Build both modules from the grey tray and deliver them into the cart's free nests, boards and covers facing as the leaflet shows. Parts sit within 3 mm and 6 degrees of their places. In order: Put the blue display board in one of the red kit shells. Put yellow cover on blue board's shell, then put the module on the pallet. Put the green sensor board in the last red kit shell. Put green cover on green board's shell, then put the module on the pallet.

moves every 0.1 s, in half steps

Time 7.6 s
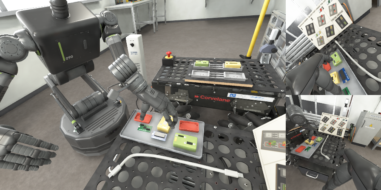C536 R418573304525589539590494457096t515488623i521606624m504606625r487607622l472604602e331577328 L499594335500600500407500537096t515512623i521394624m504394625r487393622l472396602e466587411

Re489494491 Le488508486
L499492502
R500502504500500500500
R501504503
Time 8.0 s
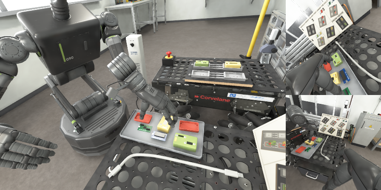C536 R418572304525589539590493457096t515488623i521606624m504606625r487607622l472604602e330576327 L499593335500600500407500537096t515512623i521394624m504394625r487393622l472396602e465587410

L501502503
Lm500501500
Li498500500m500515500r500508501l500501501
Li496500500m500547485r500538496l502520507
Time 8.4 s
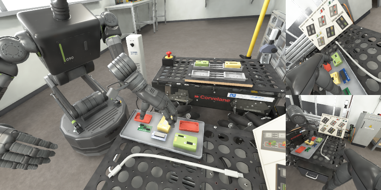C536 R418572304525589539590493457096t515488623i521606624m504606625r487607622l472604602e330577327 L499593335500600500407500537096t515512623i520394624m504404625r487399622l472397603e465588410

Li495500500m501555465r502563471l505552498
Lm502541453r502553450l507562471
Li498500500m502517465r502526452l505541452
Lm501505483r501504473
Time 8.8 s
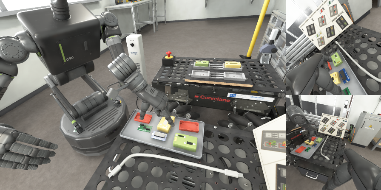C536 R418572304525589539590493457096t515488623i521606624m504606625r487607622l472604602e330577327 L499593335500600500407500537072t515512623i516395624m506456577r489460571l479462569e465588410

Ll500500483
hold
L499512502t500495501i500505501m500500499r500500499l501499498e508504508
L499538502t500489501i500511501e523510523
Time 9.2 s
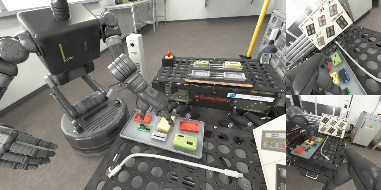C536 R418572304525589539590493457096t515488623i521606624m504606625r487607622l472604602e330577327 L499595335500600500407500537067t515509624i515398625m506456575r490460567l479461560e465588410

L501554503t500488501i500512501e532512531
L501550503t500489499i500513495e531510529
L501532503t500490494i500513487e523504518
L499514502t500488486i500513483e512502507
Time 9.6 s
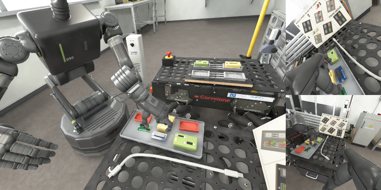C536 R418572304525589539590493457096t515488623i521606624m504606625r487607622l472604602e330577327 L499603335500600500407500537041t515493621i516418616m506456574r490460566l479461560e471590416

Lt500489484i499503492
Lt499496491i500502495
Lt499499498i500501500
Lt500496500i501506498m500500499r500500498l500500498
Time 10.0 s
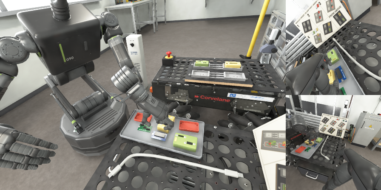C536 R418572304525589539590493457096t515488623i521606624m504606625r487607622l472604602e330577327 L499604335500600500407500537032t515486610i516422609m506456574r490460566l479461560e471590416

Lt501498499i500501500m500500499r500500499l500500499
Lt501494498i501504499m500500498r500500498l500500498
Lt501500498i500498499m500500501r500500501l500500501
hold
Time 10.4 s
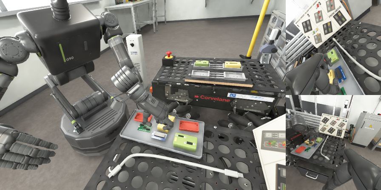C536 R418572304525589539590493457096t515488623i521606624m504606625r487607622l472604602e330577327 L499604335500600500407500537027t516482608i516424608m506456573r490460565l479461559e471590416

hold
hold
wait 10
L504516500e512498507
L508534497e522498514
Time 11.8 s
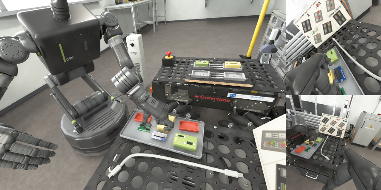C536 R418572304525589539590493457096t515488623i521606624m504606625r487607622l472604602e330577327 L500606335500600500407500537029t516484607i516422608m506456574r490460566l479461560e472590416

L507544499e528498516
L504540500e526500515
L502530501e521498511
L502520501e516498509
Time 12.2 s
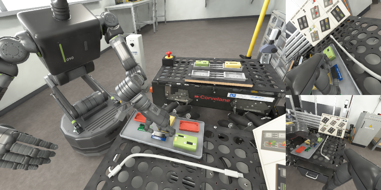C536 R418572304525589539590493457096t515488623i521606624m504606625r487607622l472604602e330577327 L501613335500600501407500537029t516484607i516422608m506456574r490460566l479461560e477590419

Le509496504
hold
L499498502
hold
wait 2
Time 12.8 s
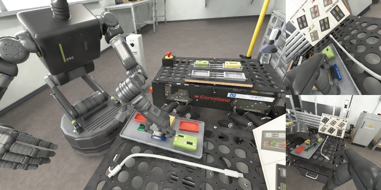C536 R418572304525589539590493457096t515488623i521606624m504606625r487607622l472604602e330577327 L501614335500600500407500537029t516484607i516422608m506456574r490460566l479461560e478589420

hold
Lt501494499i501505500
hold
Li500505500
Lt500498500i500505500
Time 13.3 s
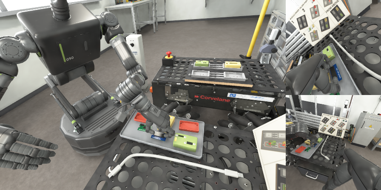C536 R418572304525589539590493457096t515488623i521606624m504606625r487607622l472604602e330577327 L501614335500600500407500537021t517478606i517428608m506456574r490460566l479461560e478590420

Li500505500
Lt500499500i501505500
Lt500497500
Lt500496500i500499500
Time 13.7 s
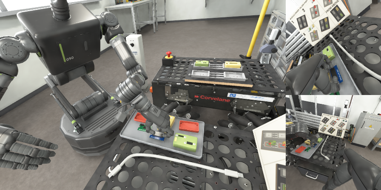C536 R418572304525589539590493457096t515488623i521606624m504606625r487607622l472604602e330577327 L500614335500600500407500537016t517476606i517433608m506456574r490460566l479461560e478590420

Lt500496500
Lt500497500
Lt501497500
Lt501497500
